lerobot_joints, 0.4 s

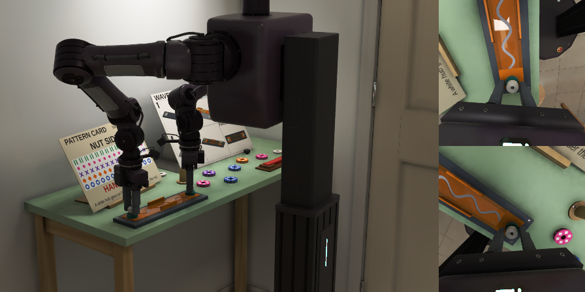R joints 68 36 -101 111 -73 -25 130, 341 -107 43, 0 0 -100, 56 -83 0, 33. L joints 91 32 -128 111 -54 -12 -124, 370 142 42, 0 0 -100, -95 31 0, 33. Torso joints 800. Base. Camera -811 1548 732, 51 -82 -27, -85 -53 0
{"right_j1.pos": 68.4, "right_j2.pos": 35.6, "right_j3.pos": -101.4, "right_j4.pos": 111.3, "right_j5.pos": -73.2, "right_j6.pos": -25.3, "right_j7.pos": 129.8, "right_grip.pos": 30, "left_j1.pos": 91.2, "left_j2.pos": 32.0, "left_j3.pos": -128.2, "left_j4.pos": 110.8, "left_j5.pos": -54.1, "left_j6.pos": -11.8, "left_j7.pos": -123.6, "left_grip.pos": 30, "t1.pos": 800.5, "forward.pos": 0.0, "left.pos": 0.0, "turn_left.pos": 0.0}

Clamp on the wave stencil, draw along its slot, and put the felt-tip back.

{"right_j1.pos": 72.1, "right_j2.pos": 34.6, "right_j3.pos": -105.6, "right_j4.pos": 111.6, "right_j5.pos": -70.6, "right_j6.pos": -23.2, "right_j7.pos": 100.8, "right_grip.pos": 30, "left_j1.pos": 87.5, "left_j2.pos": 34.6, "left_j3.pos": -123.1, "left_j4.pos": 110.5, "left_j5.pos": -58.0, "left_j6.pos": -13.5, "left_j7.pos": -95.5, "left_grip.pos": 30, "t1.pos": 799.6, "forward.pos": 0.0, "left.pos": 0.0, "turn_left.pos": 0.0}
